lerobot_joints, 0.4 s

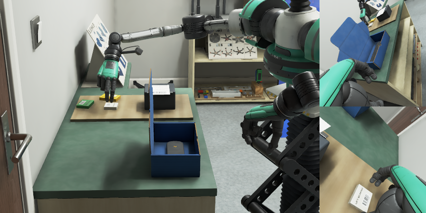R joints 80 58 -76 54 119 -68 -82, 593 -415 62, 10 -4 -99, 41 91 0, 64, tips 15 7 124, 24 86 125, 7 86 125, -10 40 66, -21 39 59. L joints 40 98 -38 100 140 -69 -78, 412 385 169, 5 -13 -99, -31 94 -14, 44, tips 14 -17 124, 24 -77 125, 6 -76 125, -10 -40 66, -22 -39 60. Torso joints 232. Base. Camera 1027 1343 682, -32 -88 -35, -94 34 -1
{"right_j1.pos": 79.7, "right_j2.pos": 57.8, "right_j3.pos": -76.0, "right_j4.pos": 54.1, "right_j5.pos": 118.8, "right_j6.pos": -68.1, "right_j7.pos": -81.9, "right_grip.pos": 67, "right_thumb_x.pos": 14.9, "right_thumb_y.pos": 7.3, "right_thumb_z.pos": 124.4, "right_index_x.pos": 23.5, "right_index_y.pos": 86.3, "right_index_z.pos": 125.5, "right_middle_x.pos": 6.6, "right_middle_y.pos": 86.2, "right_middle_z.pos": 125.2, "right_ring_x.pos": -9.8, "right_ring_y.pos": 40.1, "right_ring_z.pos": 66.2, "right_little_x.pos": -21.0, "right_little_y.pos": 39.3, "right_little_z.pos": 59.5, "left_j1.pos": 40.4, "left_j2.pos": 98.4, "left_j3.pos": -38.3, "left_j4.pos": 100.2, "left_j5.pos": 140.2, "left_j6.pos": -68.6, "left_j7.pos": -78.2, "left_grip.pos": 46, "left_thumb_x.pos": 14.4, "left_thumb_y.pos": -17.2, "left_thumb_z.pos": 124.3, "left_index_x.pos": 23.6, "left_index_y.pos": -76.7, "left_index_z.pos": 125.0, "left_middle_x.pos": 5.9, "left_middle_y.pos": -76.4, "left_middle_z.pos": 125.0, "left_ring_x.pos": -9.9, "left_ring_y.pos": -40.4, "left_ring_z.pos": 66.1, "left_little_x.pos": -21.6, "left_little_y.pos": -39.4, "left_little_z.pos": 59.7, "t1.pos": 232.3, "forward.pos": 0.0, "left.pos": 0.0, "turn_left.pos": 0.0}

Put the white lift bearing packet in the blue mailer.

{"right_j1.pos": 77.2, "right_j2.pos": 56.3, "right_j3.pos": -75.4, "right_j4.pos": 51.9, "right_j5.pos": 119.3, "right_j6.pos": -67.1, "right_j7.pos": -84.9, "right_grip.pos": 66, "right_thumb_x.pos": 14.9, "right_thumb_y.pos": 6.8, "right_thumb_z.pos": 124.5, "right_index_x.pos": 23.5, "right_index_y.pos": 86.1, "right_index_z.pos": 125.5, "right_middle_x.pos": 6.6, "right_middle_y.pos": 86.4, "right_middle_z.pos": 125.2, "right_ring_x.pos": -9.9, "right_ring_y.pos": 40.0, "right_ring_z.pos": 66.3, "right_little_x.pos": -20.7, "right_little_y.pos": 39.3, "right_little_z.pos": 59.5, "left_j1.pos": 40.4, "left_j2.pos": 98.5, "left_j3.pos": -38.3, "left_j4.pos": 100.2, "left_j5.pos": 140.2, "left_j6.pos": -68.6, "left_j7.pos": -78.2, "left_grip.pos": 46, "left_thumb_x.pos": 14.6, "left_thumb_y.pos": -17.9, "left_thumb_z.pos": 124.3, "left_index_x.pos": 23.7, "left_index_y.pos": -77.0, "left_index_z.pos": 125.1, "left_middle_x.pos": 5.9, "left_middle_y.pos": -76.4, "left_middle_z.pos": 125.0, "left_ring_x.pos": -10.0, "left_ring_y.pos": -40.3, "left_ring_z.pos": 65.4, "left_little_x.pos": -21.4, "left_little_y.pos": -39.0, "left_little_z.pos": 59.3, "t1.pos": 232.3, "forward.pos": 0.0, "left.pos": 0.1, "turn_left.pos": 0.0}
